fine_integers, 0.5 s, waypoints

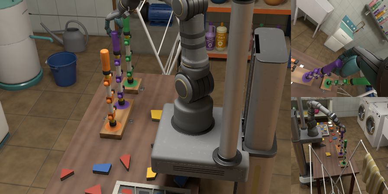R 390 -274 368, -1 0 -100, 95 -30 -1, 21, tips 14 23 104, 18 57 105, 4 56 105. Base. Camera -20 1079 1069, 18 -79 -58, -98 -19 -4
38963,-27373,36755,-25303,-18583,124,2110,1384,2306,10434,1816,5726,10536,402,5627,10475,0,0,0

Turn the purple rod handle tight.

39077,-27348,36739,-31144,-4295,-76,617,1654,5806,8633,1717,3622,9735,403,3831,9678,0,-20,-2
